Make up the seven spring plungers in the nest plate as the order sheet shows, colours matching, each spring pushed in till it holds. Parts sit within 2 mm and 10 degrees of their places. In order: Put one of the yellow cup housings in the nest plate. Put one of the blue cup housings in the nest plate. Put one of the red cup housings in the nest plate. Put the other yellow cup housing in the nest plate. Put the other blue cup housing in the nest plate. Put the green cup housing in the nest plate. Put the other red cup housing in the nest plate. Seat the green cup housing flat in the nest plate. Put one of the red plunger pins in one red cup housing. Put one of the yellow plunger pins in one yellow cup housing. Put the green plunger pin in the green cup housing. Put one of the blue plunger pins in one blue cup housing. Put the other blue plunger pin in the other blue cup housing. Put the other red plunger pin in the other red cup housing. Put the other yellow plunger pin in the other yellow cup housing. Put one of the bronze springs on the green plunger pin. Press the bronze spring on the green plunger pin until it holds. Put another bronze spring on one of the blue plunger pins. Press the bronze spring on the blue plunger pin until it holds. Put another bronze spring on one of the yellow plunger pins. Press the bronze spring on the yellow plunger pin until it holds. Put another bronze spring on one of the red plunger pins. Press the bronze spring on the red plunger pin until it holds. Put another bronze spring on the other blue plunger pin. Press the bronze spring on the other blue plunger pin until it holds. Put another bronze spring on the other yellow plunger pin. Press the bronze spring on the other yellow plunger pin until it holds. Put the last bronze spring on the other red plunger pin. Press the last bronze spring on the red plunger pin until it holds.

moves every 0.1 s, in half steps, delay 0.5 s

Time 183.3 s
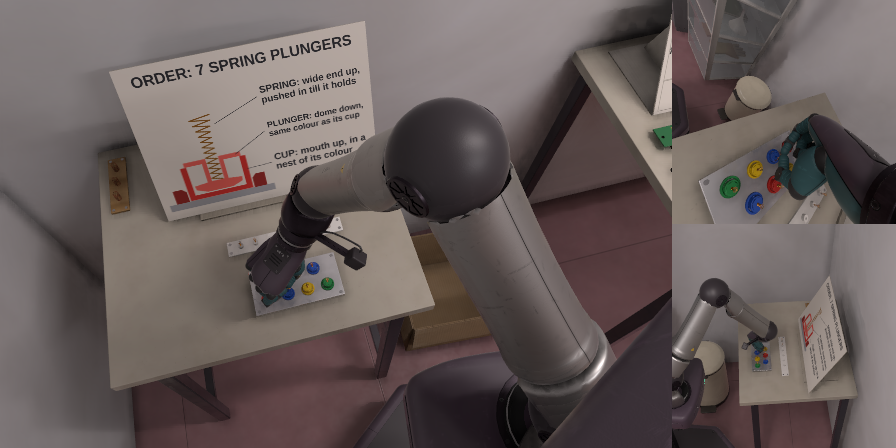C563 R470722334499599513430509429000t517538606i519552609m507544570r490541562l479540556e517594312

hold
hold
hold
hold
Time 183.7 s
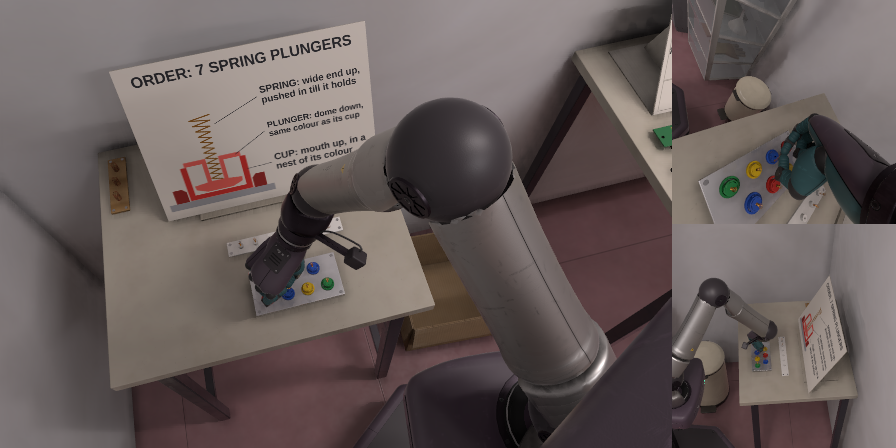C563 R470721334499599513430509429000t517538606i519552609m507544570r490541562l479540556e518594311

hold
hold
hold
hold
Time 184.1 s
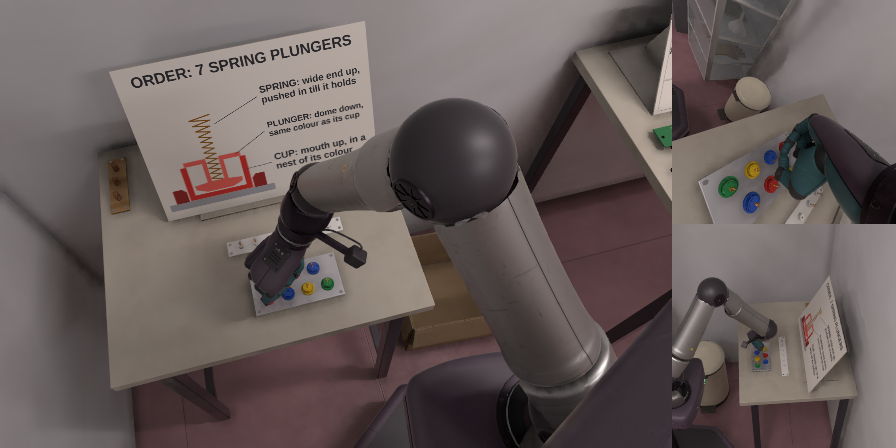C563 R470719334499599513430509429000t517538606i519552609m507544570r490541562l479540556e518593311

hold
R501500498
R503504495
R502508493
R502510491
R501508494
R499504496
R498502499
R498502499
hold
R500502498
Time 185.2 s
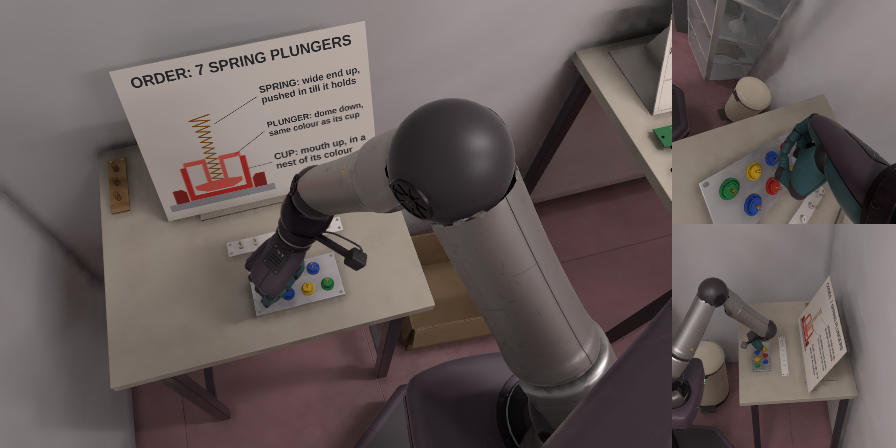C563 R470721333499599513430509429000t517538606i519552609m507544570r490541562l479540556e518593311

R502500500
hold
R504500499
Rt501501499i501498498
